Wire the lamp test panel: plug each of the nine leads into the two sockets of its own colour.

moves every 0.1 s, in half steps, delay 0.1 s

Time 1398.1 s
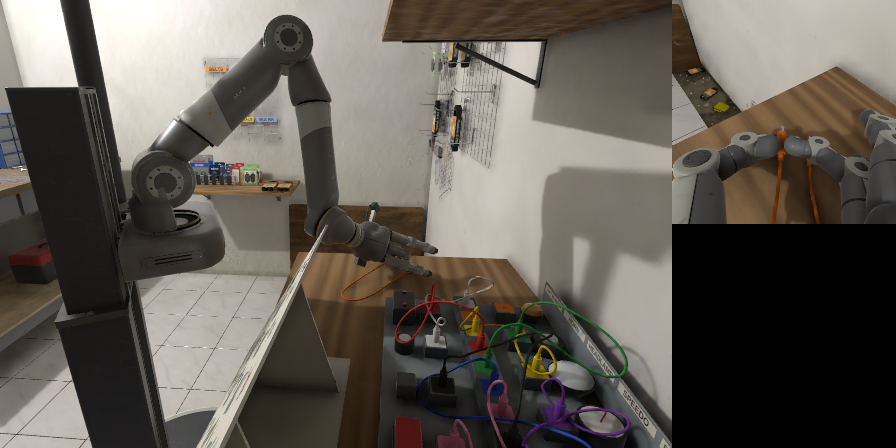C519 R542605488572551547563482425003t500483659i530596676m500510661r470598675e472476477

R497440472496492515500r500498500
R493432451491490524500t500511494m500483489r500498501
R491422434486492525500t500513492m500480486
R488416427481492518500t500514491m500477484
R490426426475490513500t500516489m500475481
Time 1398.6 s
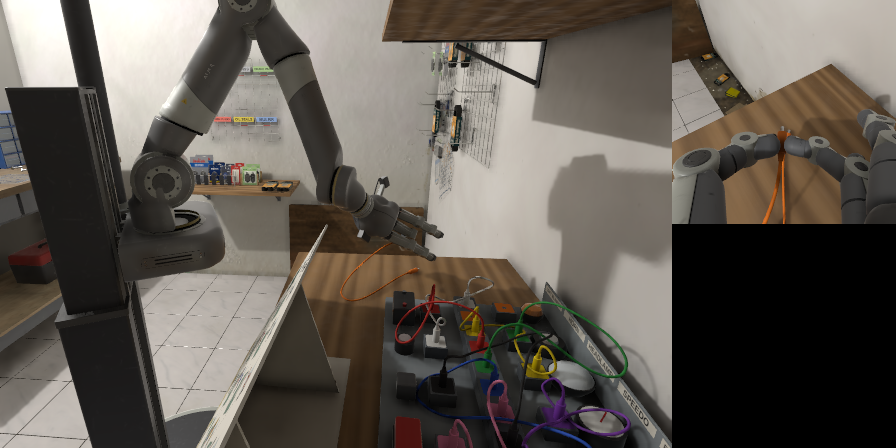C519 R540587476560565547570486430003t500483659i530594676m500510661r470595676e454459464

R496440428468488508500t500518488m500472479
R501452430463484504500t500520487m500470476
R505462432460480502500
R509470431459478501500
R513474431454474500500
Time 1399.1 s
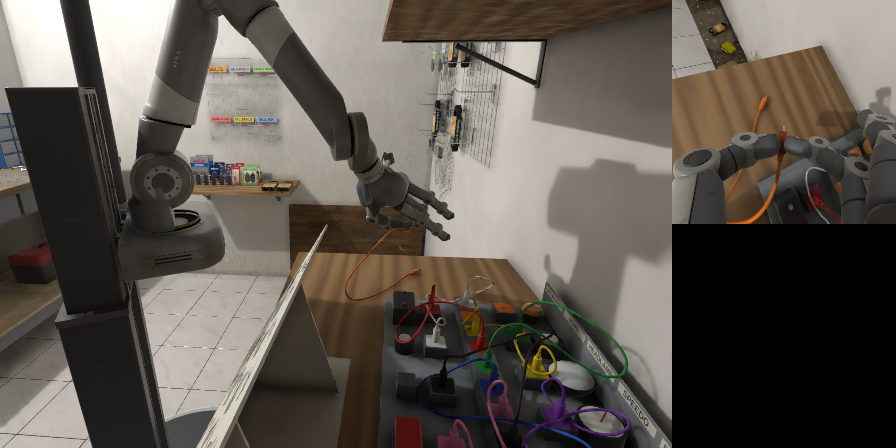C519 R540572454550581529581467452003t500484659i530594676m500510661r470595676e435449455

R518480428448470502500
R522484426442468503500
R528490425436466503500
R532494426434464507500e532516550
R538496428433464511500e547528570
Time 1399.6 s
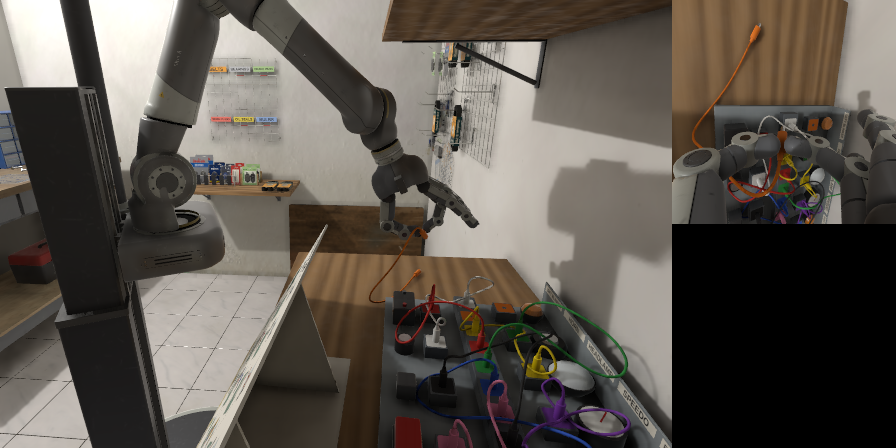C519 R546568433544590497590456502003t500484659i530594676m500510661r470595676e438451461

R543500432432466515500
R546506435434470522500
R550516440439476526500
R552538450452482526500
R548562464466486524500t500521486m500469477
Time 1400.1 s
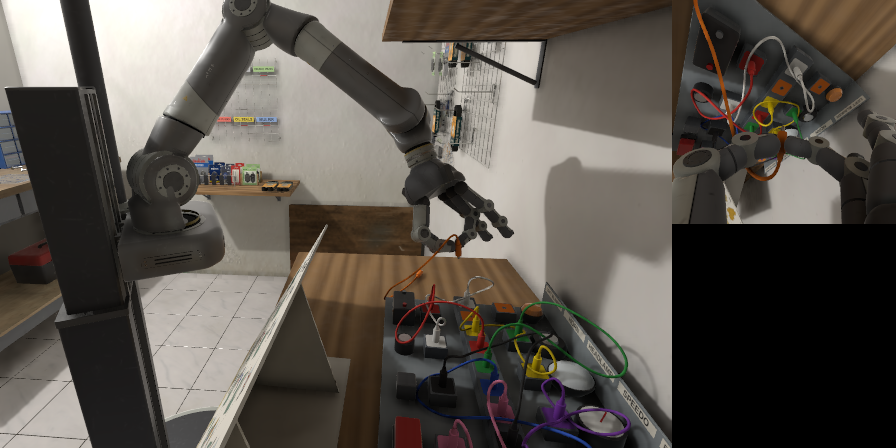C519 R559572415533585458589487543003t500484659i530594676m500510661r470595676e458467481

R538586484483492515500t500520487m500471479r500499500
R525598504496496505500t500520486m500470478
R512588507t500521485m500469476
R503570502501500498500
R499540502
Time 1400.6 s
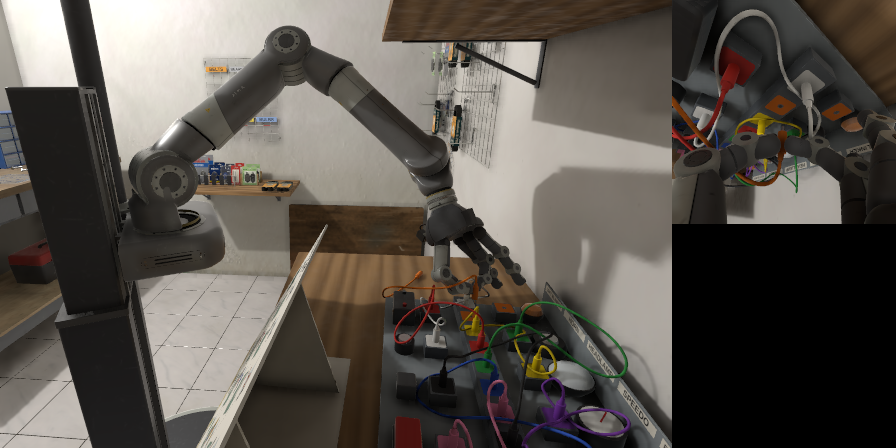C519 R566594413528584453588497547003t500484659i530594676m500511661r470594677e473482485

hold
Rt500520487m500470478
R499500502t500518488i500499500m500472481r500499500
Rt500515490i500495502m500477485r500496502
R499502502500498500500t500512493m500482489
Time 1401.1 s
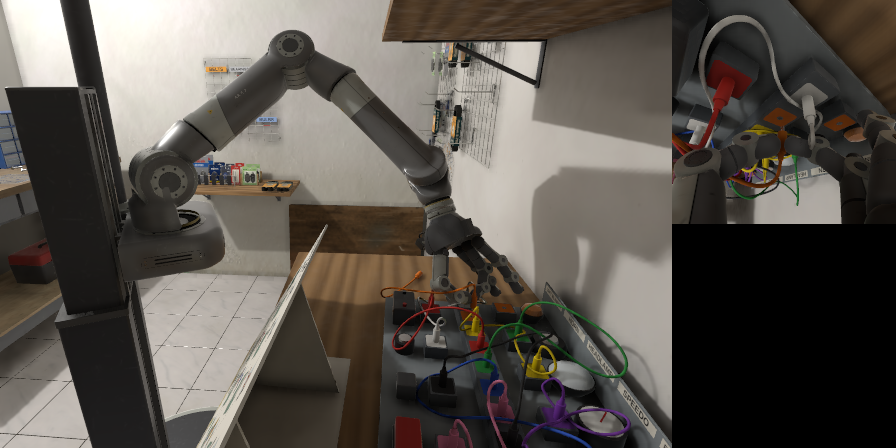C519 R565596413529584453588496547003t500484660i530593677m500510662r470593677e474482485

R494502501495492503500i500498501r500499501
R493504499489486507500i500502499r500501499
R496510502t500513492m500481488r500503499
R499514502t500512493i500503499m500482489
Rt500513492m500481488r500502499
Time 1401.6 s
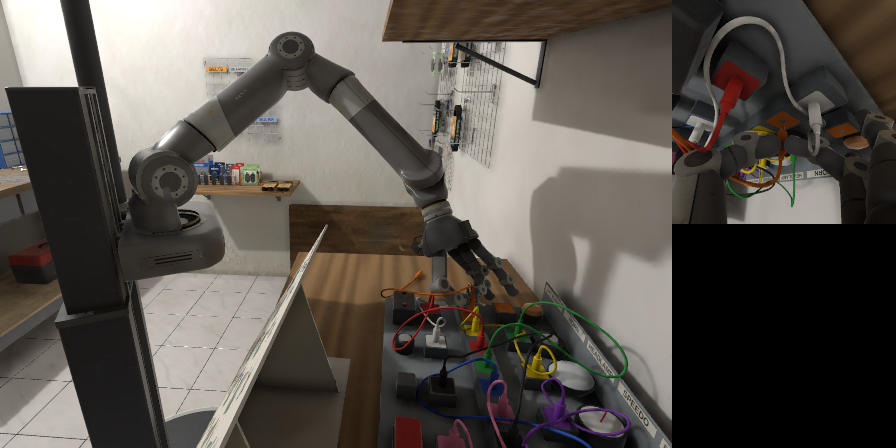C519 R564598414529582451585501553003t500484660i530592677m500510662r470593677e473483486

Rt500512492
Rt500512493m500482489
hold
R500502500
hold
R500504500
R502506501
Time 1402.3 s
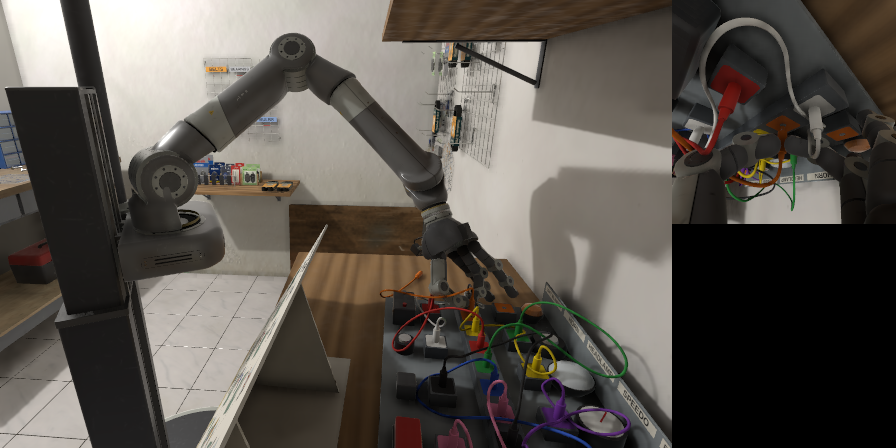C519 R564599413529582451585501553003t500484660i530594677m500511662r470594677e474484486

R502508501
Rt500513492i500501500m500481488r500501500
Rt500514491m500478485
R500504500t500516489m500475482
Rt500518488m500473480
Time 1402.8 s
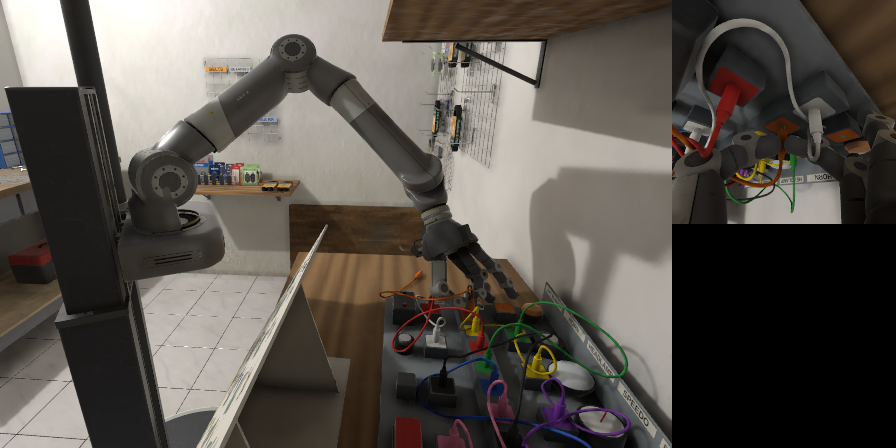C519 R564599413529582451585501553003t500484660i530595677m500511662r470595676e474484487

Rt500522484i500500499m500467473
R500506500t500526480m500462466
R500510500m500461466
R500512500
R500512500
R500514500
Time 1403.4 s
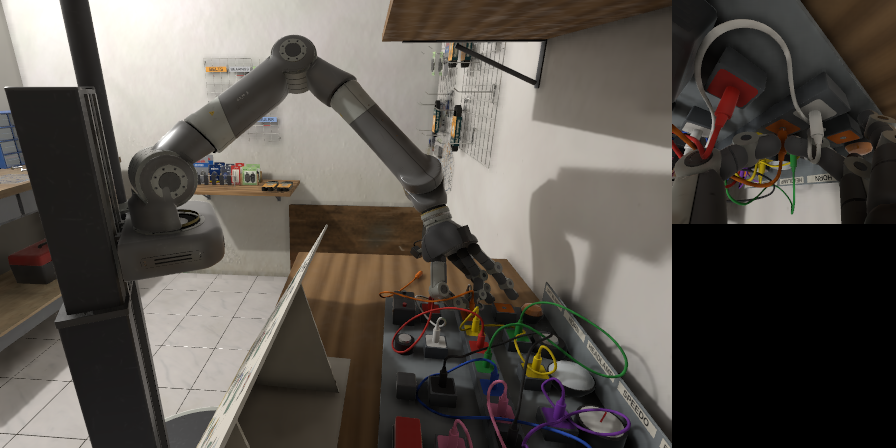C519 R564600413530582451585501553003t500484660i530595676m500511662r470595676e475485487

R500516500
R500518500
R500520500
R500522500
R500518500
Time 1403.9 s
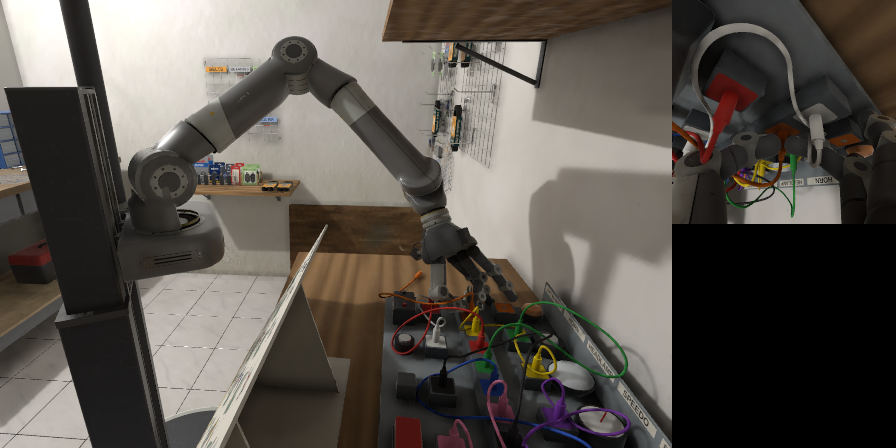C519 R564601413530582451585501553003t500484660i530595676m500511662r470595676e475485487

R500518500
hold
hold
R500510500t500524482i500502499m500464470r500503499
R500502500t500513490i500514493m500479484r500514492
R500500500t500500497i500519490m500500495r500522487
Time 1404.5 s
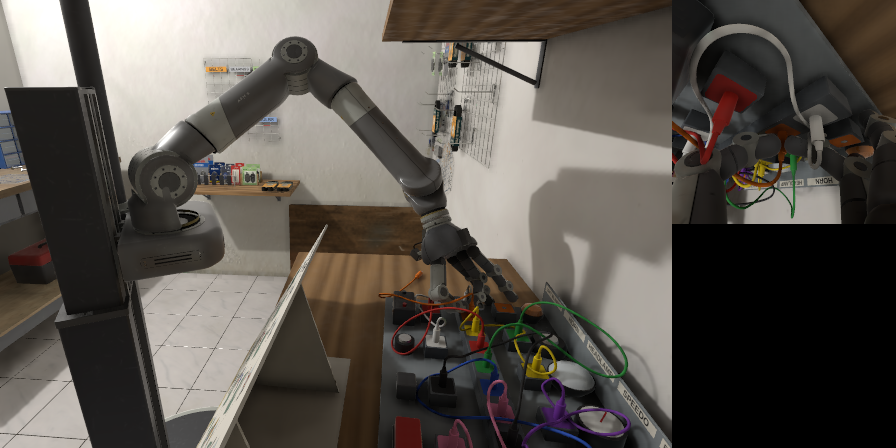C519 R564601413529582451585501553003t500484660i530598674m500511662r470599675e475485487

R499498502t500494499i500523486m500508498r500520488
R498494506t500494499i500518487m500510498r500516489
R494488511t500493499i500512490m500510500r500510492
R487482513m500508500r500505496
R483474512t500497499m500505500r500505496
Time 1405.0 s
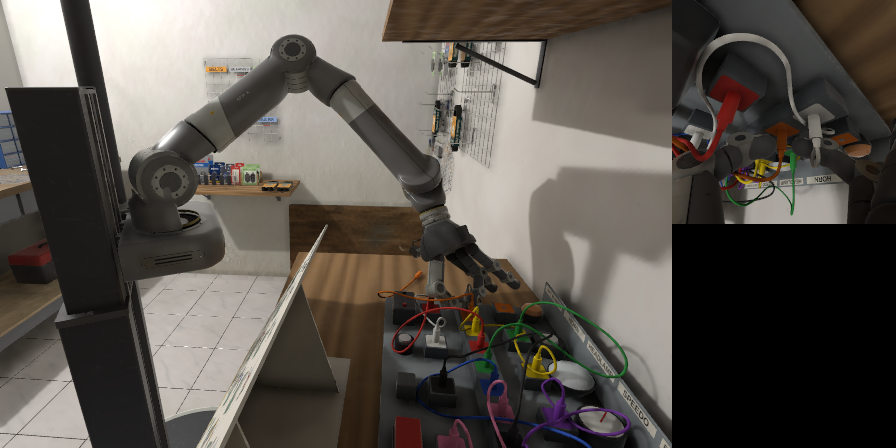C519 R563599415529582452585501553020t500478658i530623658m500521660r470622659e473483488

R476474504
R475476496m500499500
R473478489
R473476486t500500501m500496500
R473472486t500502501m500496500
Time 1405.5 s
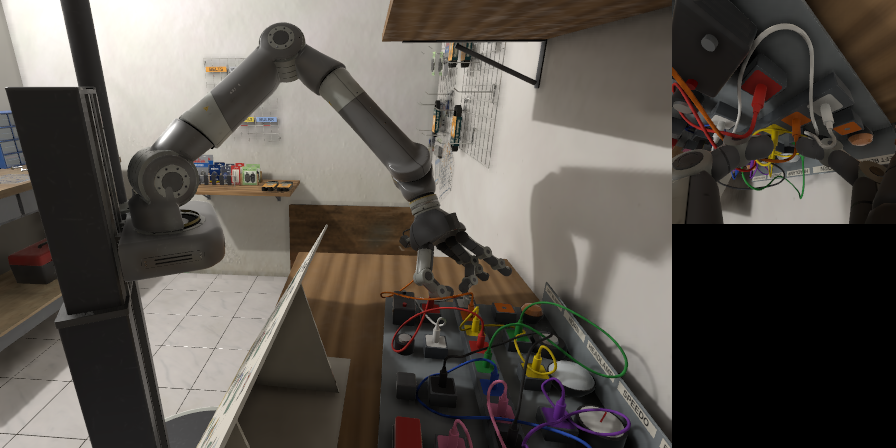C519 R557593414529582451585501553023t500476657i530625657m500523660r470625657e468478488

R477466487e476476499
R486456489
R492448494
R497448498
R498456499
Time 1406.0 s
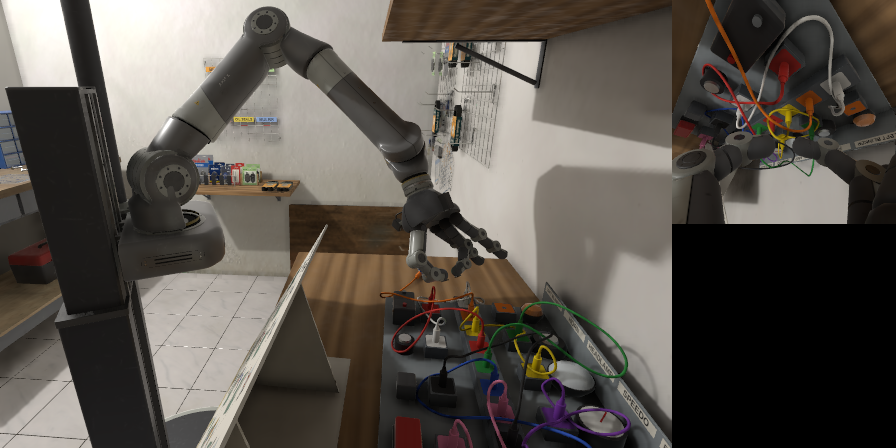C519 R553580411530582452585501553018t500478658i530625657m500519660r470625657e459470486

R501476498
hold
R500500500
hold
R499498502500498500500t500498500m500502500
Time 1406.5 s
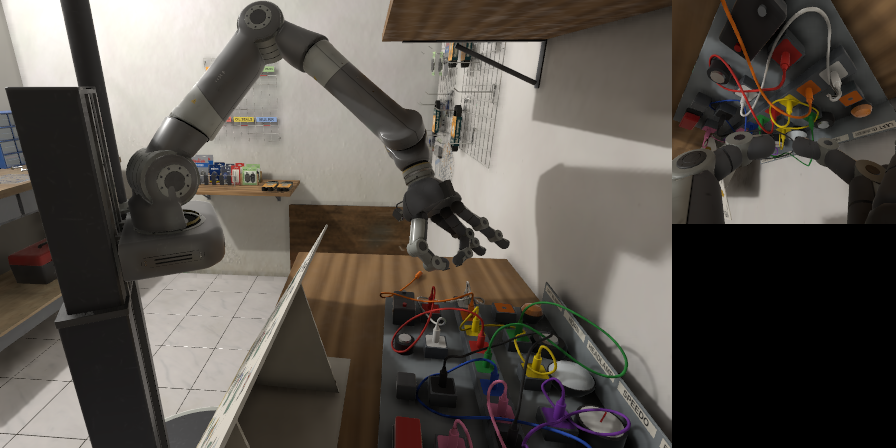C519 R553577411529582451585501553018t500478658i530625657m500519660r470625657e458468485

R499486507506496499500
R496478515514490498500
R492488519523478500500
R495502526529472502500e472456409
R496498548540484498500e470464418
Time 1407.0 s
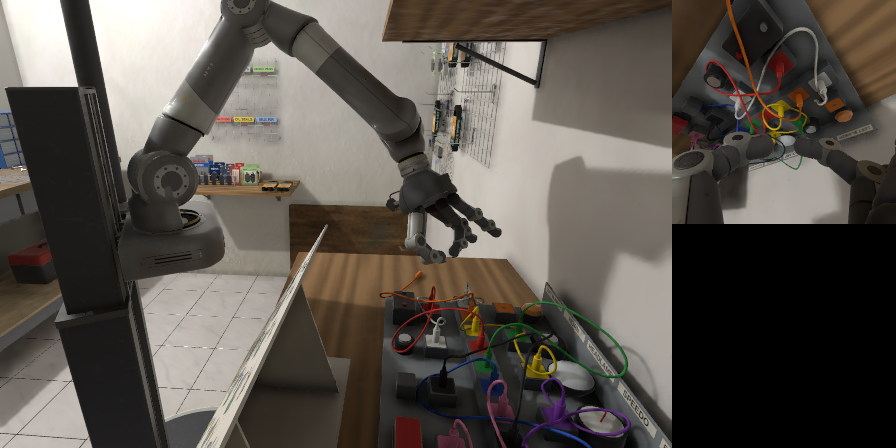C519 R552574416535589469576492564021t500477658i530625657m500521660r470625657e452459471

R495486575552504492500
R492472591560522488500
R492468598564532489500
R494472602567536492500
R492476601568536495500
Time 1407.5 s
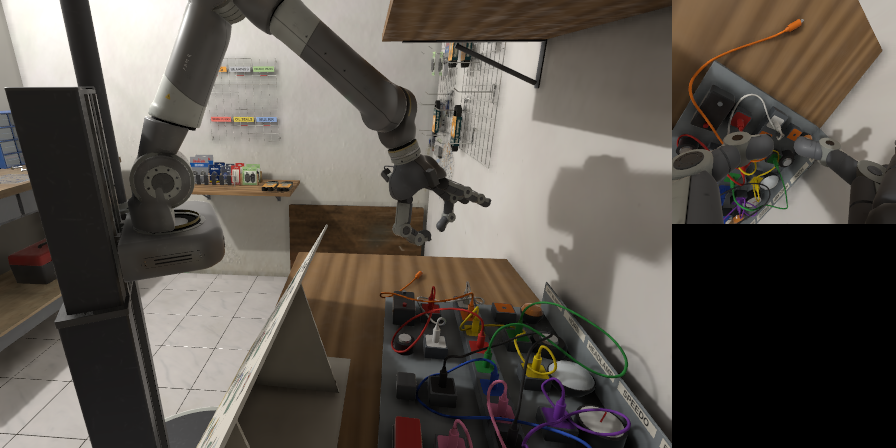C519 R550569439541591507583460539021t500476658i530625657m500521660r470625657e443452458

R490488594565530498500
R491504587564524502500
R494530572565520508500
R497556556565518511500
R500586536563522514500
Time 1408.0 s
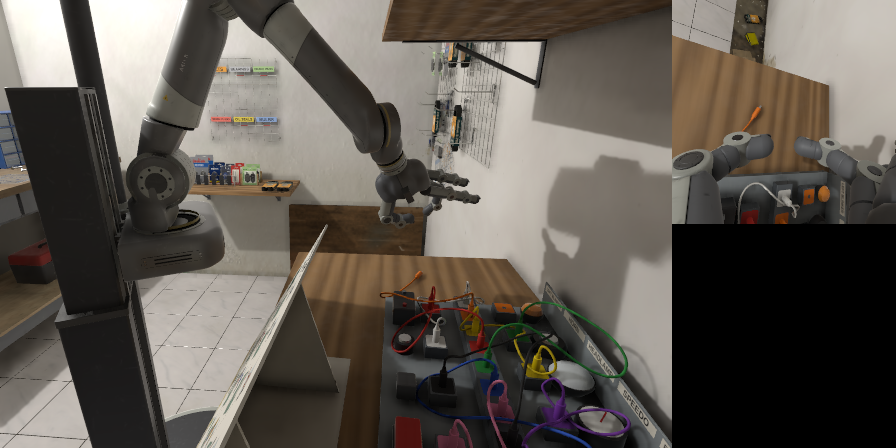C519 R547570463545576547588455489021t500476658i530625657m500521660r470625657e443452452

R501606521559530513500
R503614512551538509500
R502610507542540505500
R499594504528530504500
R499572504518516504500
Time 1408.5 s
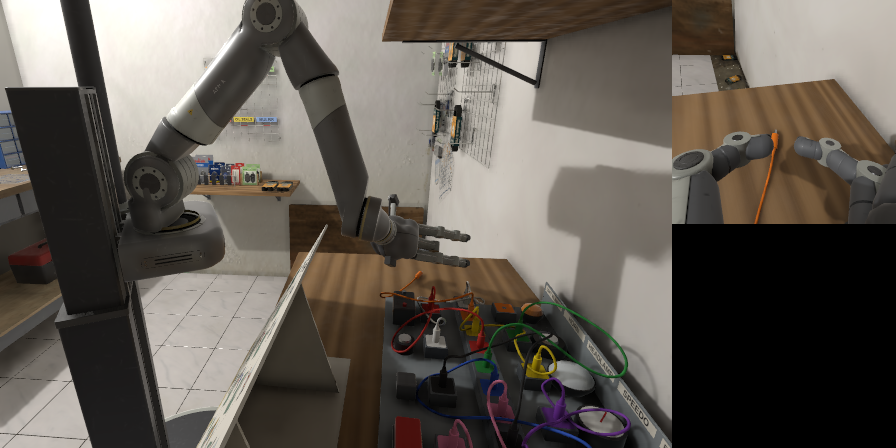C519 R548597468556554563581478446021t500476658i530625657m500521660r470625657e470469445

R499540502
R498514499
R497502500
hold
hold
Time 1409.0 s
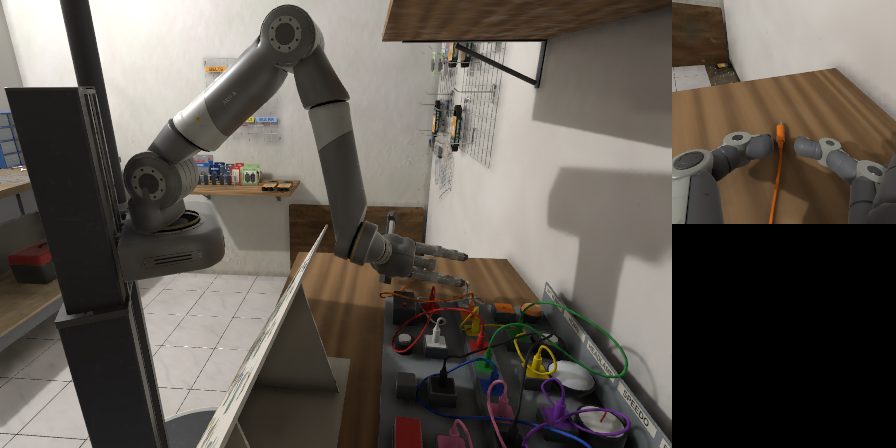C519 R548604469558551563579481442021t500476658i530625657m500521660r470625657e478477443

hold
R509514507
R519528518503498500500
R524534521
R520532516
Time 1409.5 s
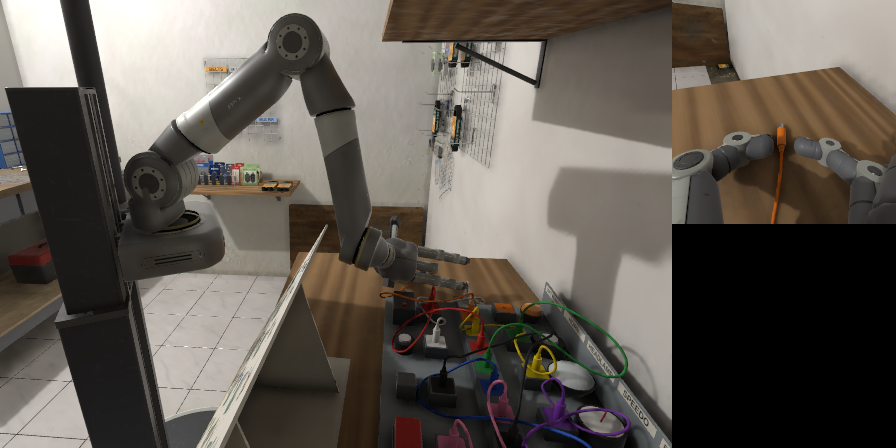C519 R551609471558550564580482442021t500476658i530625657m500521660r470625657e481480444

R513522513
R508512509
hold
Rt500499501
R502508504
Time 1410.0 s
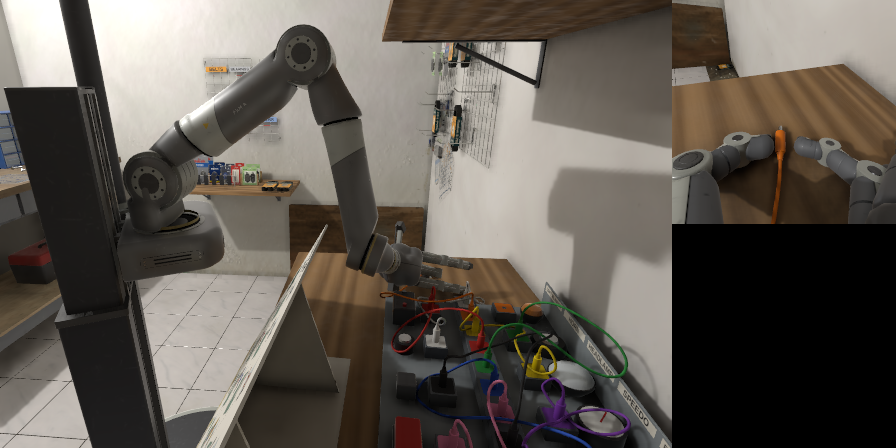C519 R553612473557551565580483442021t500477657i530625657m500521660r470625657e484484445

hold
Rt500504501m500496500
Rt500505501m500495500
Rm500495500
Rt500504501m500495500
Rt500504500m500495500
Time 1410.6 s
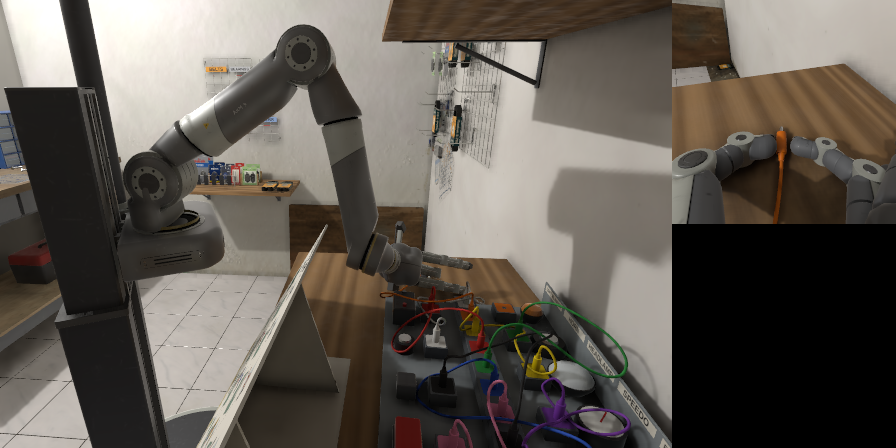C519 R553612474557551565580484442013t500480658i530625657m500517660r470625657e484484445

Rm500495500
R504508498t500504500m500495500
Rt500504500m500495500
Rt500505500m500495500
Rt500500499m500499499
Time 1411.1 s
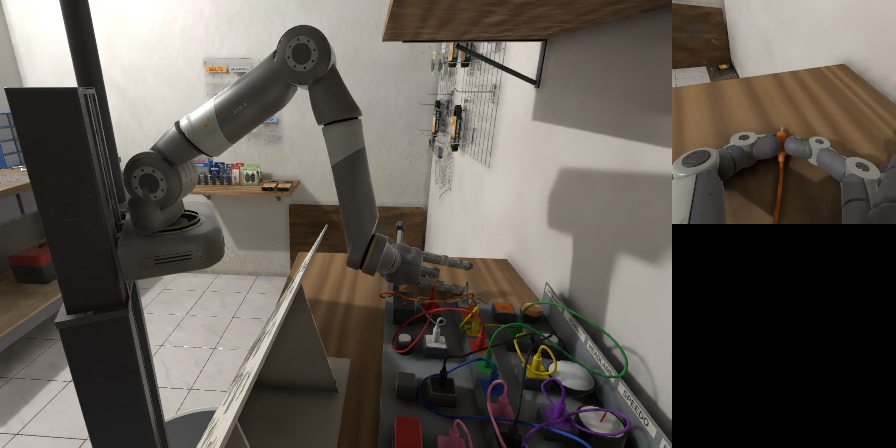C519 R554612474557551565580484442004t500483658i530625657m500511661r470625657e484484445

Rt500505496i500497503m500491494r500497503
Rt500511493i500494505m500483488r500493506
R501506498t500515491i500493506m500477484r500493506
R501500498i500492506r500492506
R501494498t500516491i500492506r500492506
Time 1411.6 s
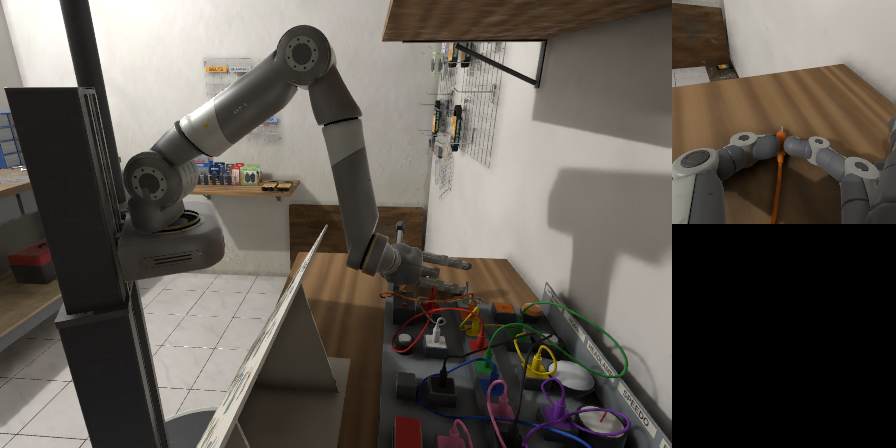C519 R554612474557551564580483442004t500483658i530619661m500510660r470620661e484484445

R499488502i500492506r500492506
R499480502t500514492i500492505m500479486r500492505
R500474500t500511494i500492505m500483490r500492505
R500472500t500508496i500492505m500488493r500492505
R497482500i500492505r500492505
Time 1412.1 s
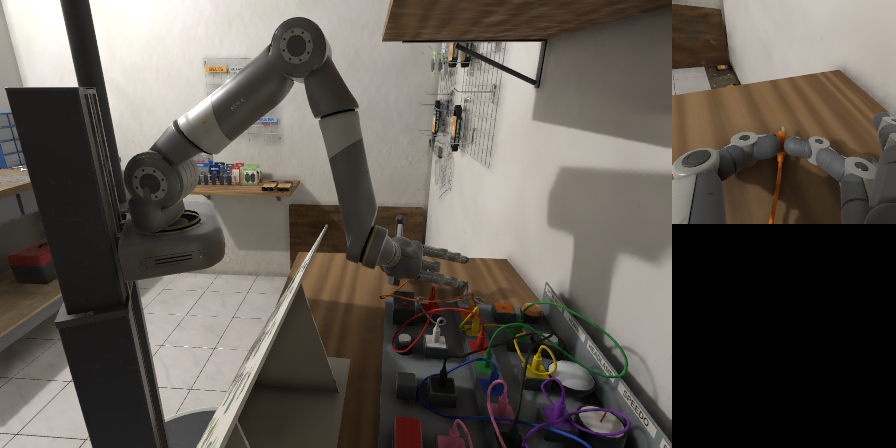C519 R554607474558550564580482442004t500483659i530606670m500510661r470607670e481480446

Ri500492505r500492505
Ri500491504r500493503
hold
R501496498t500509495i500496502m500486492
R504474498494498501500t500509494m500485491r500497501
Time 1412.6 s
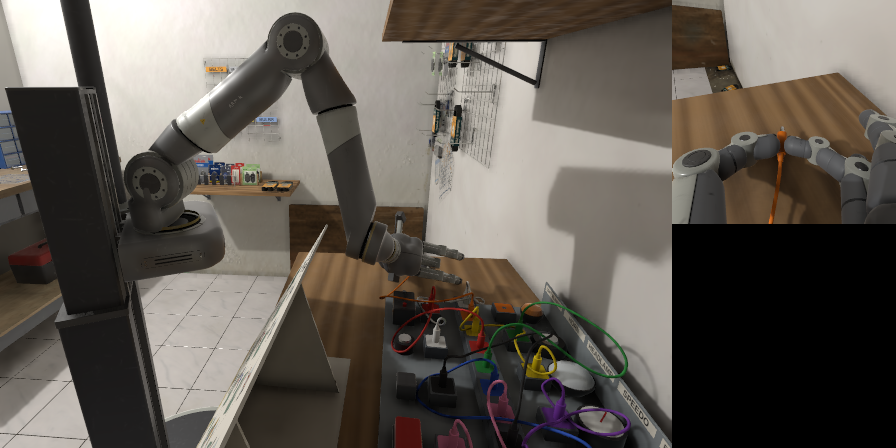C519 R554606474558550564580482442004t500483659i530595676m500510661r470597675e480479446

R508450496486496502500i500499501
R517434495475488506500t500511493m500483489
R525432491463478509500t500510494i500499500m500485490
R525442484451468505500t500512493m500482488
R519452482443460498500t500513491m500479486
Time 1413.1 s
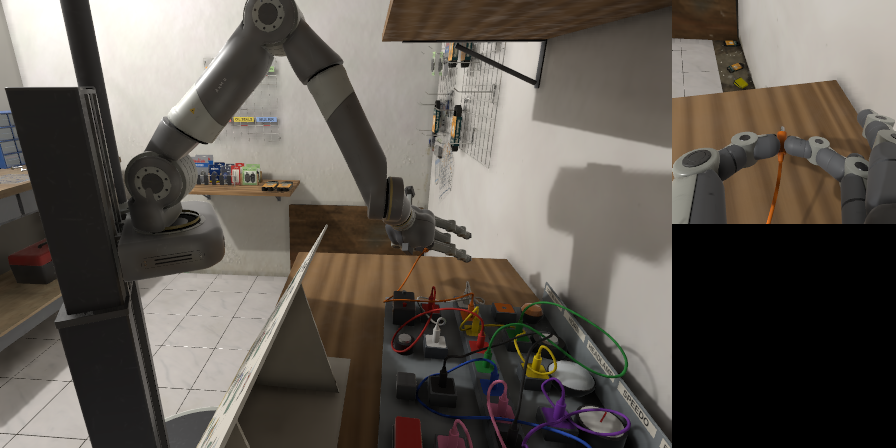C519 R558590471546569556588471463004t500483659i530594677m500510661r470595676e467466453

R516462480437456493500t500515490m500476484
R514468478433456491500t500517489m500474481
R513472480432458493500t500519487m500472478e472490565
R512474479430460496500m500470477
R513480477430462499500
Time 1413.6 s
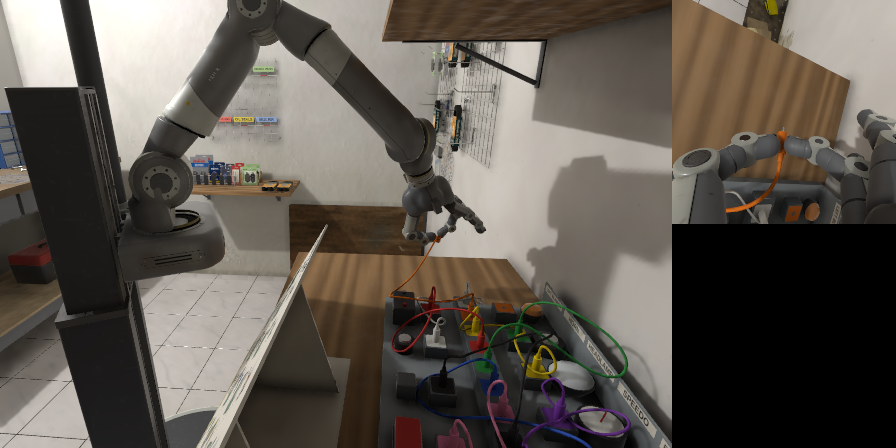C519 R561582465536590525590459517003t500483659i530594676m500510661r470595676e459462463

R515484474432466500500
R516484470433470501500
R519482466436474503500
R528478441447480499500
R540472417459486494500e514528537
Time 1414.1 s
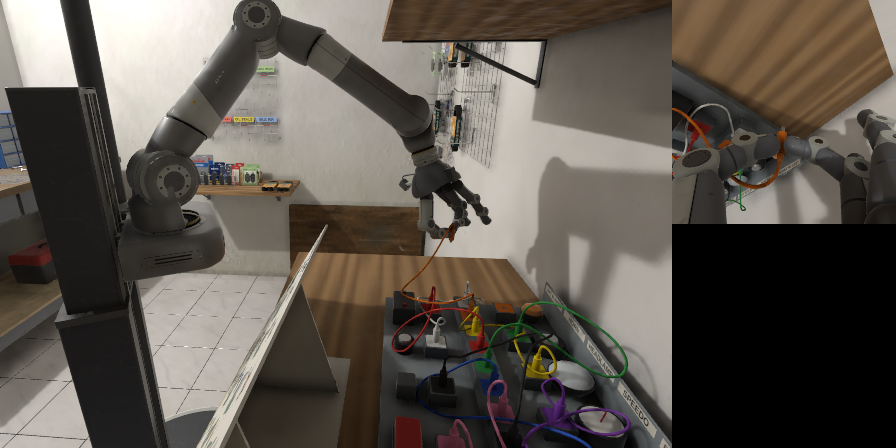C519 R567576453537590476576486563003t500483659i530594676m500510661r470595676e456468486

R551470400465486490500t500518487m500473480e522526520
R555476401467484490500t500520486m500471478
R560504404474482497500
R556536409483480505500
R537578433495484506500t500521486m500469477
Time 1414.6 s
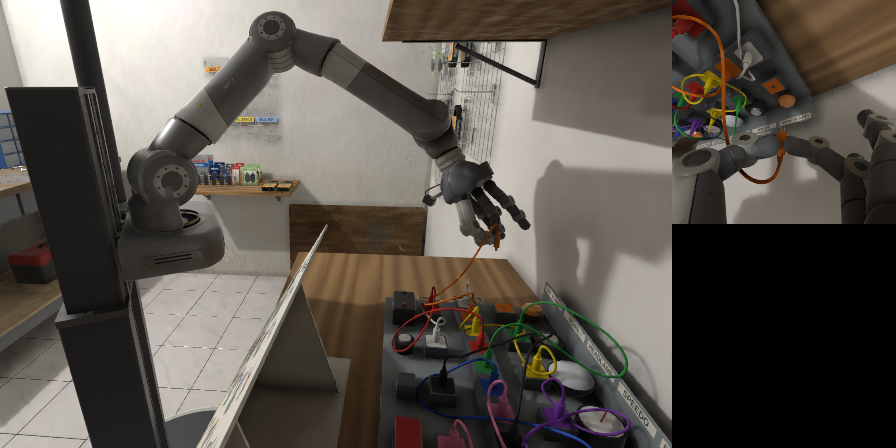C519 R582573429545580461566499575003t500483659i530594676m500510661r470595676e464473485

R512606461505490507500
R500600484
R499580494503498500500
R497546500
hold
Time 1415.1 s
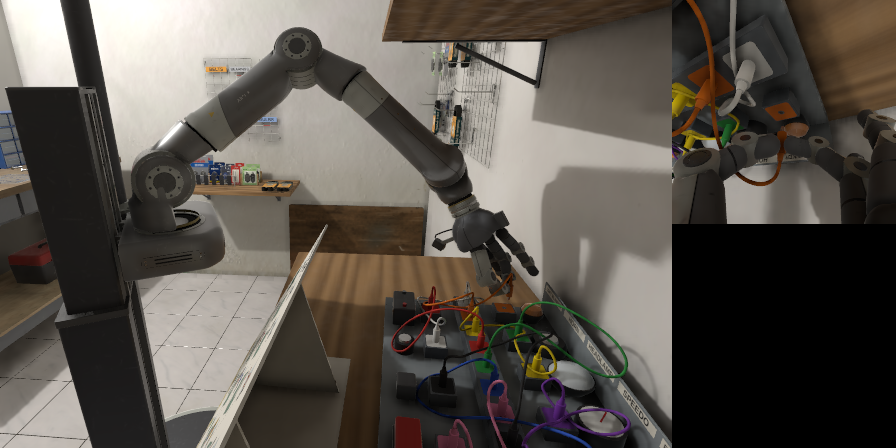C519 R586596421545582465561501579003t500484659i530594676m500510661r470595676e478482475

R498500499t500520486m500470478r500499501
Rt500517489i500497501m500475483r500496502
R499502502t500514492i500494502m500480487r500493503
R499500502t500512493i500496502m500483489r500496501
Ri500500501r500500499
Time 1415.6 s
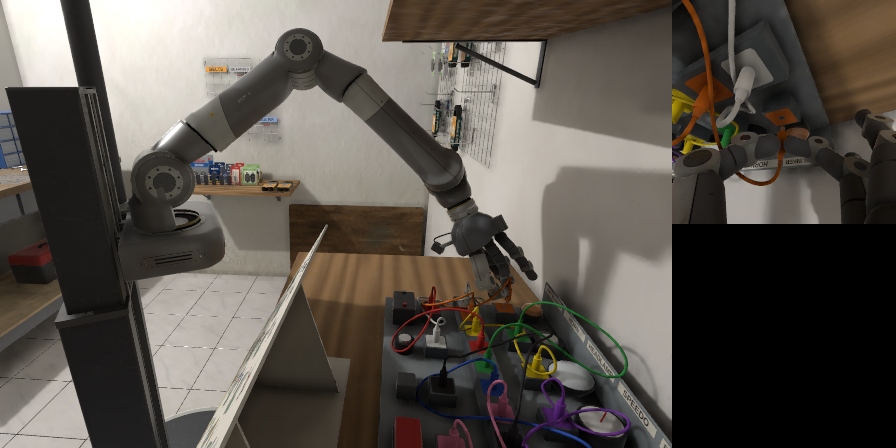C519 R585596421545582465561500579003t500484660i530591677m500510662r470590678e479483475

Ri500503499r500503499
hold
R497500500i500502499r500503499
R494502501499498502500
R494506501499496502500
R497512500
